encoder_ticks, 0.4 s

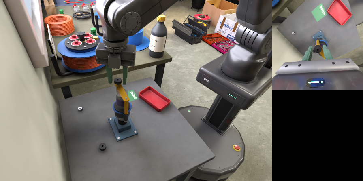R joints 13 44 74 0 61 120, 590 -185 910, 0 0 -100, -73 68 0, 37. Torso joints 429. Base. Camera 818 179 1265, -47 -55 -69, -78 62 4
2190,2552,2895,2048,2745,3416,37,429,0,0,2048

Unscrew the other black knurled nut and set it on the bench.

2191,2553,2896,2048,2744,3415,0,429,0,0,2048
